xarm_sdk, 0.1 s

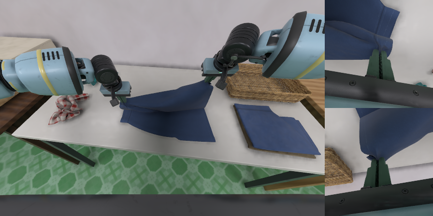R 619 -203 223, 48 1 -88, 0 100 1, 3. L 592 192 121, 27 1 -96, -1 100 1, 3. Base. Head 0 50. Camera 198 0 529, 64 0 -77, 0 -100 0
right.set_servo_cartesian([618.6, -202.8, 223.1, 179.5, 28.5, 180.0])
right.set_gripper_position(21)
left.set_servo_cartesian([591.9, 191.8, 120.6, 179.5, 15.4, -179.6])
left.set_gripper_position(24)
base.move(0.0, 0.0, 0.0)
head.move(-0.1, 49.9)

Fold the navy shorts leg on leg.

right.set_servo_cartesian([618.5, -203.0, 222.7, 179.6, 28.4, 180.0])
right.set_gripper_position(0)
left.set_servo_cartesian([591.2, 192.0, 119.1, 179.4, 15.3, -179.7])
left.set_gripper_position(9)
base.move(0.3, 0.0, 0.0)
